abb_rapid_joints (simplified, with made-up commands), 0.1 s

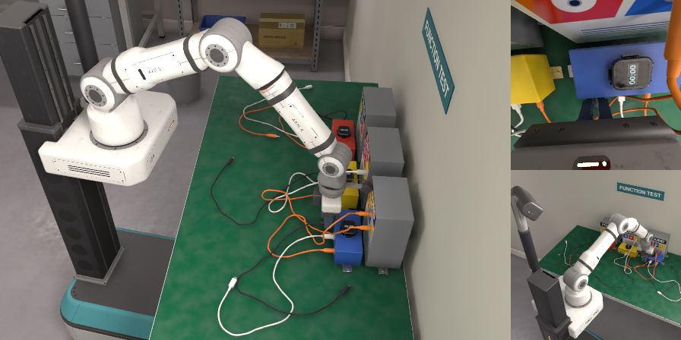R joints 9 56 82 0 41 -17, 687 -97 28, 2 0 -100, 14 -99 0, 9. Torso joints 540. Base. Camera 719 -1058 1090, -17 71 -68, 97 23 0
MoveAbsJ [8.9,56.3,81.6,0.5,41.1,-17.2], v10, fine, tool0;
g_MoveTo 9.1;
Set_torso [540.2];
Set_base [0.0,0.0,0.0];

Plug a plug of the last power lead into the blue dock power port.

MoveAbsJ [9.0,55.9,82.3,0.6,40.6,-17.4], v30, fine, tool0;
g_MoveTo 0.3;
Set_base [-0.2,0.0,0.0];
